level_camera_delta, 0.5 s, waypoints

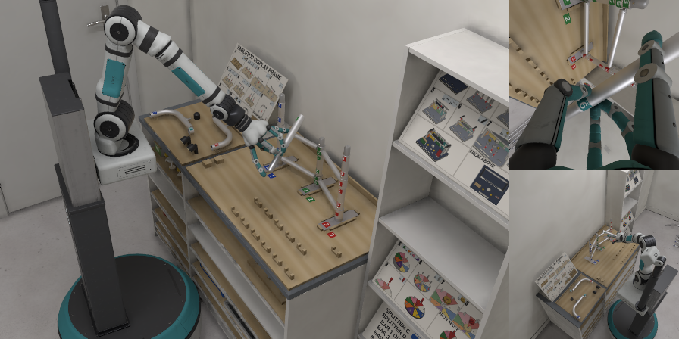R 95 1191 1669, 76 64 -13, 45 -65 -61, 17, tips 0 -21 145, 100 -33 140, 8 13 145, -7 13 144, -89 -29 145. Base. Camera 1488, 0 60 80, 100 -1 0

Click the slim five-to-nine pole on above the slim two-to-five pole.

R485428525443460483485t501531477i500500500m495471480r498480491l500500500
